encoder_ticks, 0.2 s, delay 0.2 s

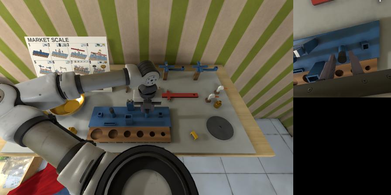R joints -69 101 88 139 82 83 -69, 558 -4 92, 1 0 -100, 0 -100 0, 32. Torso joints 652. Base. Head 0 52. Camera 245 0 587, 61 0 -79, 0 -100 0
1258,3193,3045,3629,2976,2998,1261,32,652,0,0,2048,2047,2641

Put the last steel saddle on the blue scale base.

1273,3206,3002,3550,2930,3031,1374,32,652,0,0,2048,2046,2640
